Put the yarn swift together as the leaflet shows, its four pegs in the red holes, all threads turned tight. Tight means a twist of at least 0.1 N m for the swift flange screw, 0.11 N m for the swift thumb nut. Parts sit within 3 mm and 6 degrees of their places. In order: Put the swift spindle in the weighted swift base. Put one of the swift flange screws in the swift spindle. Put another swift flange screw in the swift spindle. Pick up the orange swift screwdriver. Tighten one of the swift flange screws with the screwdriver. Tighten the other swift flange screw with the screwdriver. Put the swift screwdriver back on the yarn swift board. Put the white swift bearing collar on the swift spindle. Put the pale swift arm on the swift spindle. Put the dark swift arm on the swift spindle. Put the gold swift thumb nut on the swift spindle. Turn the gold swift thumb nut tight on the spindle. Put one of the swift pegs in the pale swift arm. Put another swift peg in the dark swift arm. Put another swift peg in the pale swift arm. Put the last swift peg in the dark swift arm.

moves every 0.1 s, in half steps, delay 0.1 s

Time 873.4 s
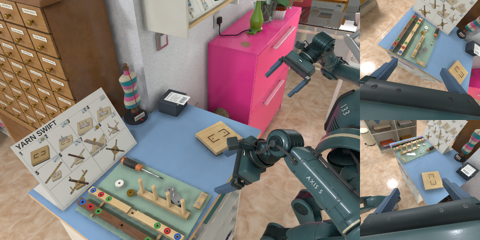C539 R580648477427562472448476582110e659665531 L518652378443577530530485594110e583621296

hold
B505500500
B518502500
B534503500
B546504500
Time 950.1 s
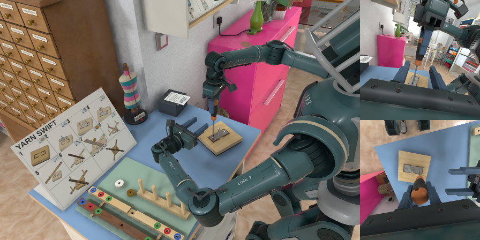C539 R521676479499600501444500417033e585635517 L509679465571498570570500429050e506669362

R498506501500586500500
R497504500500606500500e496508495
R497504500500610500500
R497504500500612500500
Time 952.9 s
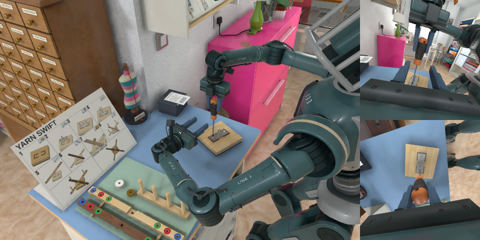C539 R521675480499600498591500458033e586635518 L509679465571498570570500429050e506668362

R498500501501390502500
R498498501500388500500
R498498501500388500500
R496500501501390502500
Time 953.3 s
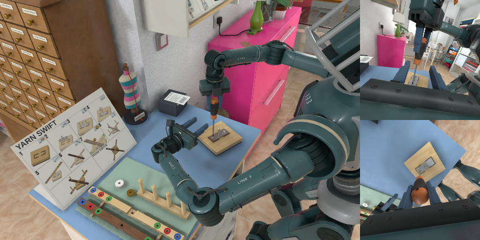C539 R521675481500600498593501537033e586635518 L509679465571498570570500429050e506668362

R497500500501390502500
R499500498500390500500
R499500498500390500500
R497500500500390500500
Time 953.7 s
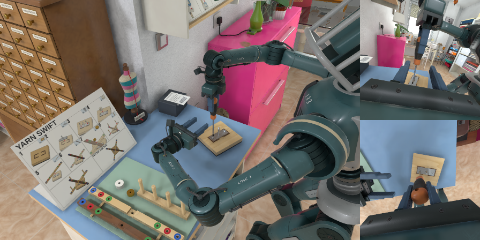C539 R521675481501600498537501593033e585635517 L509679465571498570570500429050e506668362

R497500500500390500500
R499500498500388500500e495506494
R500500497500388500500
R500500497500390500500
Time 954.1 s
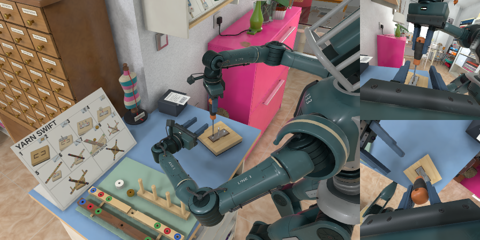C539 R520675480502600500457501590033e584635516 L509679465571498570570500429050e506668362

R500498497498390501500
R500498497498388501500
R500500497500388500500
R502500499500390500500
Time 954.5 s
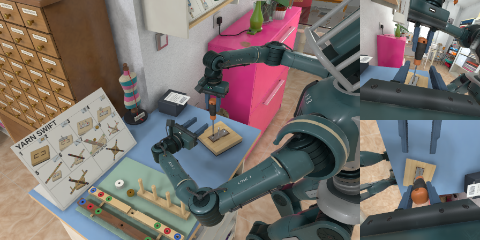C539 R520675480501600501405501531033e584635516 L509679465571498570570500429050e506668362

R502500499500388500500
R503500500500390500500
R502500499500390500500
R502498499500388500500
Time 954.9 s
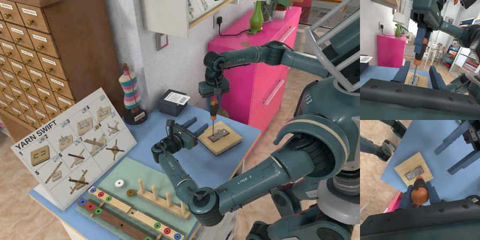C539 R521675480500600501412500452033e585634516 L509679465571498570570500429050e506668362

R503498500500396500500
R503500500500434500500
R501500502500474500500
R500500500
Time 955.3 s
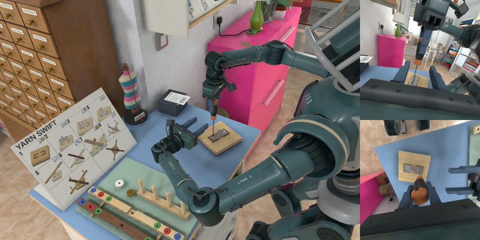C539 R521675480499600501446500416033e585634517 L509679465571498570570500429050e506668362

hold
R500502500
R502510499
R502516499500508500500
R499512498500544500500
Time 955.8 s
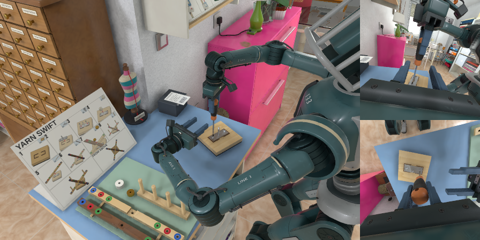C539 R521676479499600501446500416033e585635517 L509679465571498570570500429050e506668362

R497504500500582500500
R497504500500602500500
R497504500500606500500e495510494
R498504501500608500500
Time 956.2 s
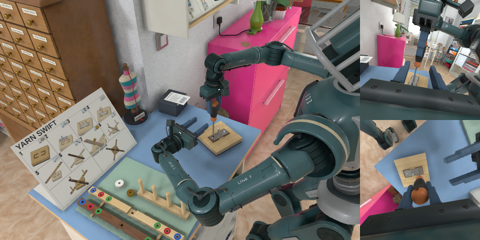C539 R521677479500600501408500460033e584636516 L509679465571498570570500429050e506668362

R498504501499606498500
R497504503499606498500
R498504501500606500500
R498504501500608500500
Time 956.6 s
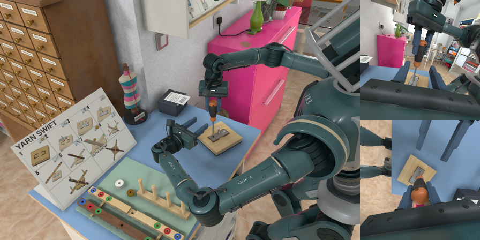C539 R520677480501600501406501535033e584636516 L509679465571498570570500429050e506668362

R500504503500608500500
R500504503499608498500
R501504502499606498500
R501504502500608500500
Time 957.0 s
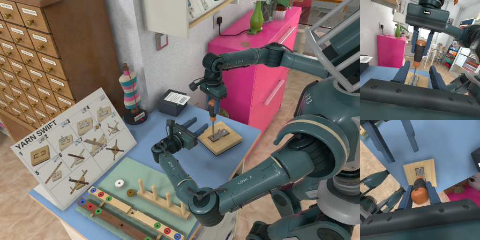C539 R520677480502600500458501591033e584636516 L509679465571498570570500429050e506668362

R501504502500608500500
R501504502499606498500
R501504502499602498500
R502504499499582498500
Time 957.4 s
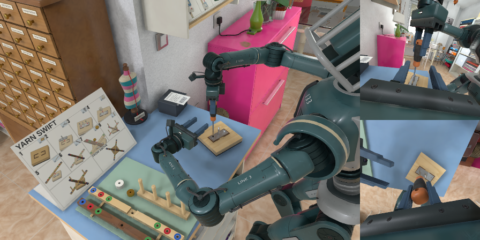C539 R520677481501600499534501594033e585637517 L509679465571498570570500429050e506668362

R502504499500560500500
R502504499500550500500
R500504500499546498500
R500504500499534498500
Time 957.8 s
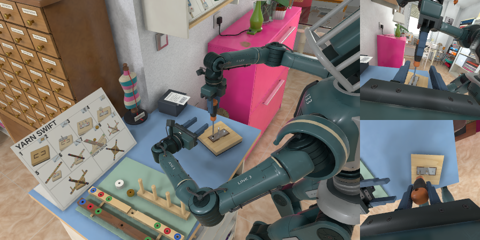C539 R521677481501600498571501570033e585637517 L509679465571498570570500429050e506668362

R500504500500524500500
R500504500500518500500
R500504500500516500500
R500504500500516500500
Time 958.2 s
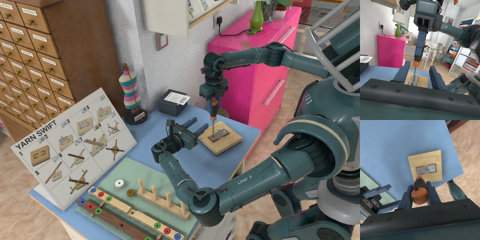C539 R521677481501600498581501558033e585637517 L509679465571498570570500429050e506668362

R500504500500516500500
R500500500500496500500
hold
R500500500500494500500
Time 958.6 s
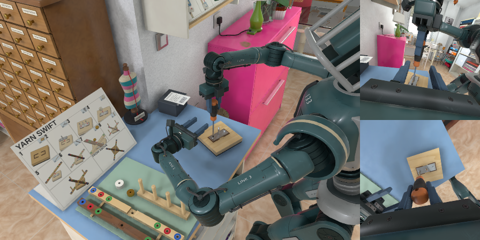C539 R521677481500600498583501555033e585636517 L509679465571498570570500429050e506668362

hold
hold
R500494500500486500500
R500488500500476500500
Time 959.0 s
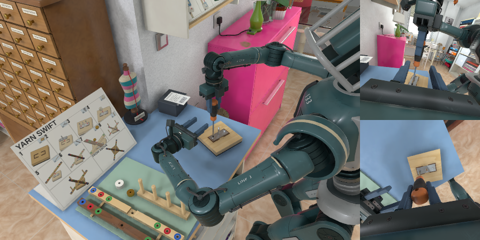C539 R521677481500600498582501557033e585636517 L509679465571498570570500429050e506668362

R499480498500480500500
R502476499e502476499
R509480498500494500500e508478506
R520490499500488500500e512484514
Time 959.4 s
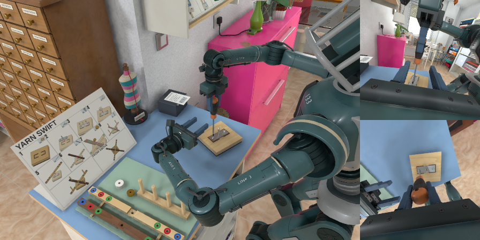C539 R521673481501600498575501566033e586633517 L509679465571498570570500429050e506668362

R537494497500478500500e518492524
R550492500500470500500e524496532
R547494512501466502500e531498536
R538500528503466500500e531492534
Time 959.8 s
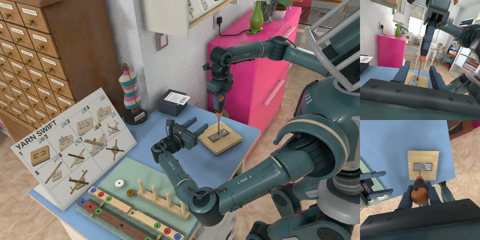C539 R529671480500600499562501579033e591631524 L509679465571498570570500429050e506669362

R524506537502468499500e530486529
R514508541500474500500e528490526
R506506532500482500500
R504504520500482500500
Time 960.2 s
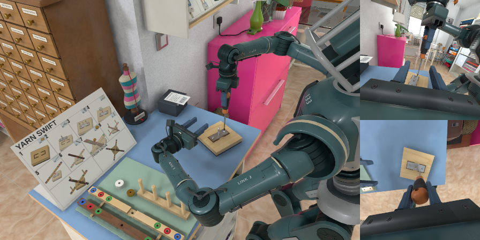C539 R534672488500600500544500590033e597630529 L509679465571498570570500429050e506668362

R502502509502454499500
R500500503500422500500
R500500500500406500500
R500500500500402500500
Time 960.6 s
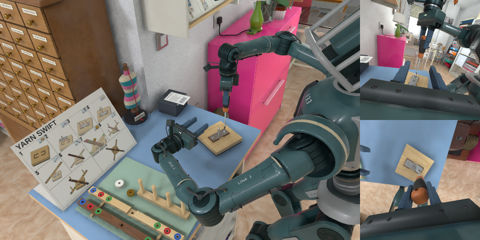C539 R534673490500600500504500600033e597631530 L509679465571498570570500429050e506668362

R500500500500402500500
R499500498498402501500
R500500500498402501500
R500500500500408500500
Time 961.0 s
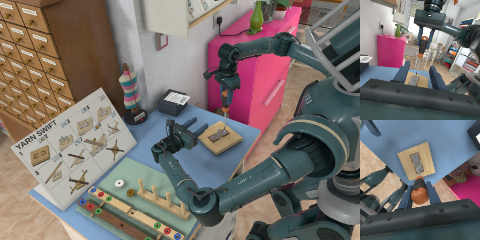C539 R534673490500600500445500583033e597632530 L509679465571498570570500429050e506668362

R500500500500442500500
R500498500500478500500
hold
hold
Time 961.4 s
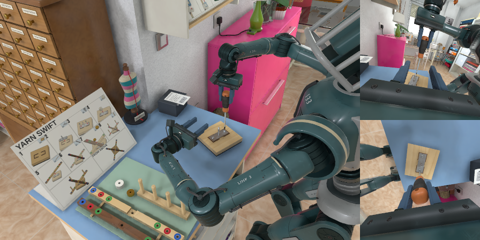C539 R534673490500600500414500551033e597632530 L509679465571498570570500429050e506668362

R500500500500500500500
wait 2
R499502498
R499504498
R500508497
R502512499
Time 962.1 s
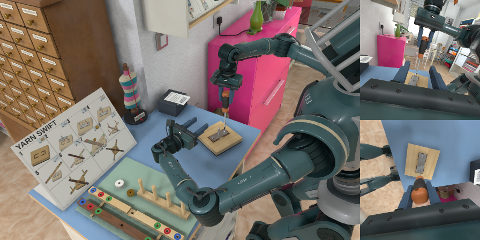C539 R534674489500600500414500551033e597633530 L509679465571498570570500429050e506668362

R500514500
R500514500498508501500
R500508500498546501500
R500506500500586500500
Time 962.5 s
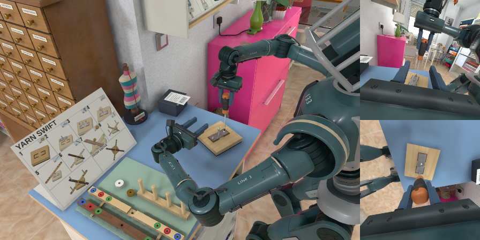C539 R534676490499600500422499562033e597634530 L509679465571498570570500429050e506668362

R499506498499608498500
R499506498500614500500
R499506498500614500500
R499506498500614500500
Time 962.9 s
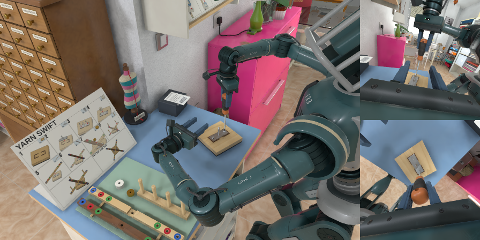C539 R534676489500600500491500600033e597633530 L509679465571498570570500429050e506668362

R499506498500614500500
R500506500500614500500
R500506500498614501500
R500506500500614500500
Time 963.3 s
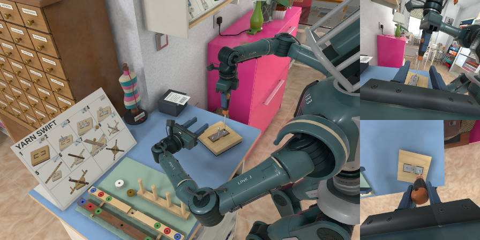C539 R534676489500600500568500574033e597632530 L509679465571498570570500429050e506668362

R499506498500614500500
R497506500500612500500
R498506501500612500500
R498506501500614500500
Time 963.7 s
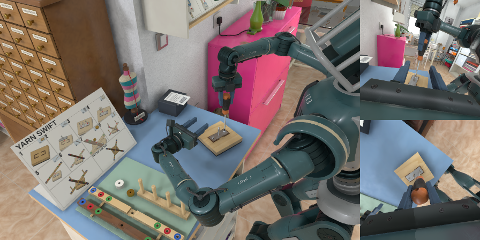C539 R534676489501600500600499500033e597631530 L509679465571498570570500429050e506668362

R498506501501614502500
R498504501500606500500
R498496501500568500500
R500488500500520500500
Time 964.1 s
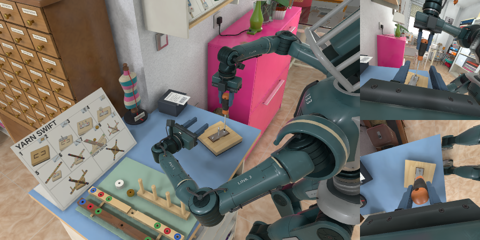C539 R534676489501600499576499436033e597630530 L509679465571498570570500429050e506669362

R500488500501460502500
R500494500501414502500
R500498500500392500500
R500500500500390500500
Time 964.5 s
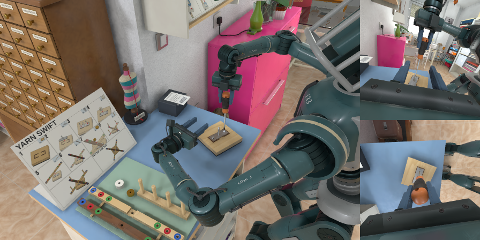C539 R534674489500600500598500481033e597630529 L509679465571498570570500429050e506668362

R500500500500390500500
R500500500500388500500
R500498500500390500500
R500500500500390500500
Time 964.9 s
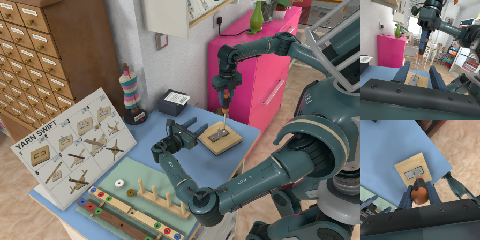C539 R534674489500600500581500558033e597631529 L509679465571498570570500429050e506668362

R500500500500390500500
R500500500498390501500
R500500500498390501500
R500500500500390500500
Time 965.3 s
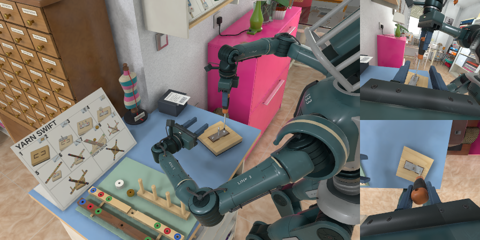C539 R534674489500600500524500597033e597632530 L509679465571498570570500429050e506668362

R500500500500388500500
R500498500500390500500
R500498500498388501500
R500500500498388501500
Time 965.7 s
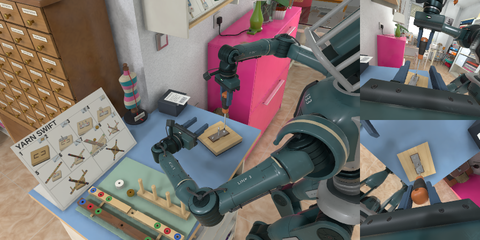C539 R534674489499600499437500578033e597634530 L509679465571498570570500429050e506668362

R500500500500388500500
R500500500500388500500
R500500500500388500500
R500500500500390500500
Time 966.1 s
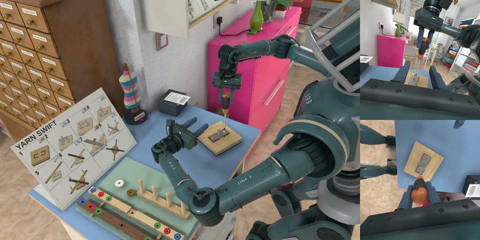C539 R534674490500600499400500507033e596635530 L509679465571498570570500429050e506668362

R500500500500390500500
R500500500500390500500
R500500500500388500500e503482500
R500498500500396500500
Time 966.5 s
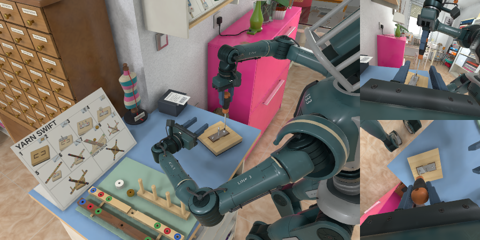C539 R534674489500600499427500432033e596634530 L509679465571498570570500429050e506669362

R500498500500436500500
R500500500500476500500
hold
hold
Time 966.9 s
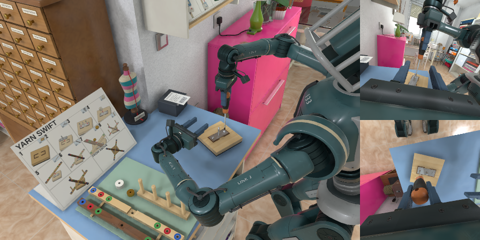C539 R534674490500600499449500414033e596633530 L509679465571498570570500429050e506669362

R502500499500500500500
R500502497
R500510497
R502514499500506500500
R500510500500544500500
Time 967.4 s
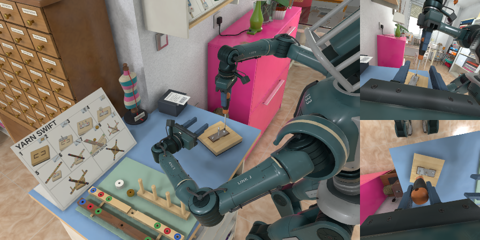C539 R534675489500600499449500414033e596634530 L509679465571498570570500429050e506669362

R500506500499586498500
R500506500499608498500e500492500
R500506500499612498500
R501506502499612498500
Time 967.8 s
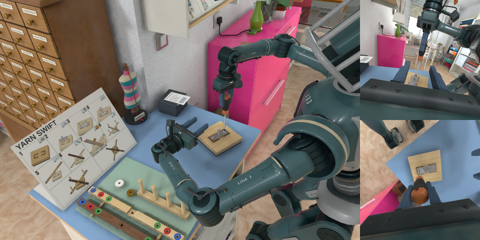C539 R534676489500600499409500459033e597632530 L509679465571498570570500429050e506668362

R500506500499612498500
R502506499499610498500
R502506499499610498500
R502506499499612498500
